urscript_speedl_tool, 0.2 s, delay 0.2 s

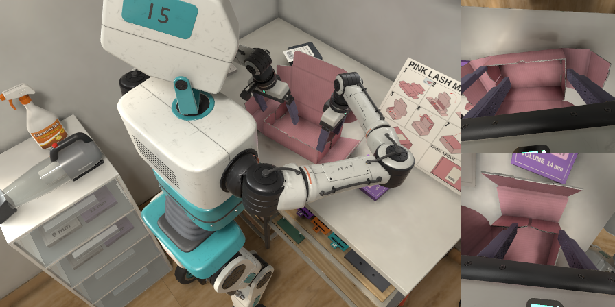R 245 997 823, -9 99 4, -65 -3 -76, 90. L 83 932 897, 25 96 11, -75 12 65, 124. Base. Camera 1081, -7 78 62, 100 9 0

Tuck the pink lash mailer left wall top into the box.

speedl(in_tool([0.000, 0.000, 0.000, 0.00, 0.00, 0.00]), a=5) # right
rq_move(75) # right
speedl(in_tool([-0.102, 0.208, 0.019, 0.04, -0.54, -0.01]), a=5) # left
rq_move(87) # left
set_base([0.000, 0.000, 0.00])
